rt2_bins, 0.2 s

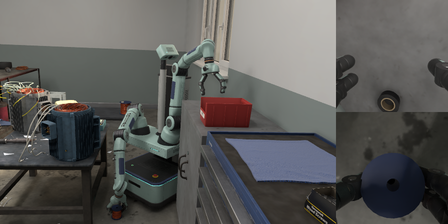R 484 40 62, -16 -34 -93, -91 42 0, 56, tips 0 -41 176, 15 37 178, -15 38 178. L 140 574 1013, 4 25 -97, 18 -95 -24, 108, tips 0 65 177, 15 -65 178, -15 -65 178. Camera 1641 1476 1326, -74 -62 -26, -65 76 4

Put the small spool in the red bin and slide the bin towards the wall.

0 129 128 128 128 128 128 186 128 128 128 128 128 128 128 128 128 128 128 128 128 128 128 75 128 128 128 128 128 128 128 128 128
